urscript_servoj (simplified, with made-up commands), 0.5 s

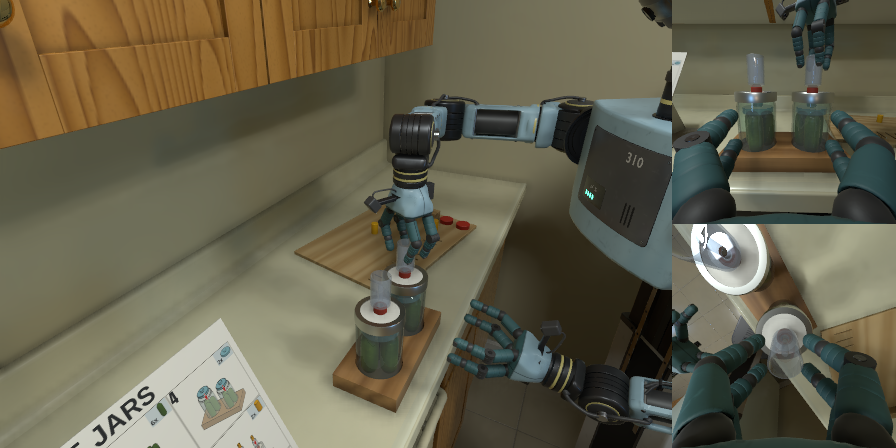R joints 90 24 -82 96 -89 99 -47, 451 -46 216, -1 -1 -100, 49 -87 0, 38, tips 19 -27 131, 19 27 131, -19 27 131, -19 -27 131. L joints -39 26 -25 122 15 25 78, 360 77 115, 86 -48 17, -49 -87 0, 96, tips 19 57 131, 19 -56 131, -19 -56 131, -19 56 131. Torso joints 815. Base. Camera 576 637 622, 1 -89 -46, -100 0 -3
right: servoj([1.5695, 0.4203, -1.4264, 1.6786, -1.5511, 1.7210, -0.8251])
right: rq_move(167)
right: set_thumb([0.019, -0.027, 0.131])
right: set_index([0.019, 0.027, 0.131])
right: set_middle([-0.019, 0.027, 0.131])
right: set_ring([-0.019, -0.027, 0.131])
left: servoj([-0.6860, 0.4529, -0.4300, 2.1257, 0.2560, 0.4305, 1.3618])
left: rq_move(35)
left: set_thumb([0.019, 0.057, 0.131])
left: set_index([0.019, -0.056, 0.131])
left: set_middle([-0.019, -0.056, 0.131])
left: set_ring([-0.019, 0.056, 0.131])
set_torso([0.815])
set_base([0.000, 0.000, 0.0000])

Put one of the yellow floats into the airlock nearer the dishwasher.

right: servoj([1.6721, 0.6130, -1.4168, 1.7605, -1.4430, 1.7710, -0.9185])
right: rq_move(180)
right: set_thumb([0.019, -0.025, 0.131])
right: set_index([0.019, 0.024, 0.131])
right: set_middle([-0.019, 0.024, 0.131])
right: set_ring([-0.019, -0.025, 0.131])
left: servoj([-0.6872, 0.4523, -0.4297, 2.1291, 0.2558, 0.4275, 1.3605])
left: rq_move(36)
left: set_middle([-0.019, -0.057, 0.131])
left: set_ring([-0.019, 0.057, 0.131])
set_torso([0.814])
set_base([0.000, 0.000, 0.0002])
